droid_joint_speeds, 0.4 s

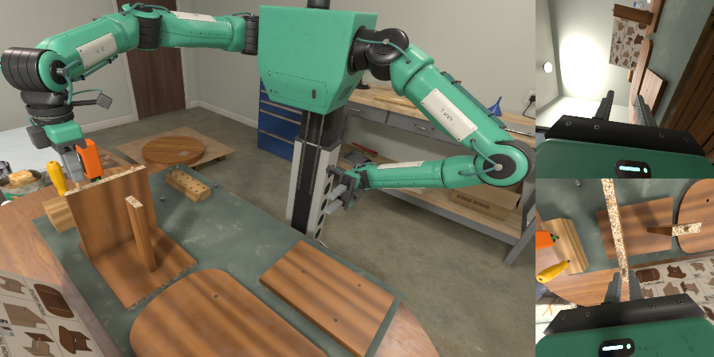R joints 95 13 -107 46 -75 82 -144, 789 -139 444, -1 1 -100, 8 100 0, 14. L joints 34 62 -121 128 -81 -95 -151, 329 267 304, 100 -9 0, 0 -1 -100, 40. Torso joints 814. Base. Camera 970 472 772, -71 -47 -53, -59 81 6

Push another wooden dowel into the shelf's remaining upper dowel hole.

[0.02, 0.00, 0.01, -0.01, 0.00, 0.02, -0.01, 0.87, 0.00, 0.00, 0.00, 0.00, 0.00, 0.00, 0.00, 0.64, 0.000, 0.000, 0.000, 0.000]
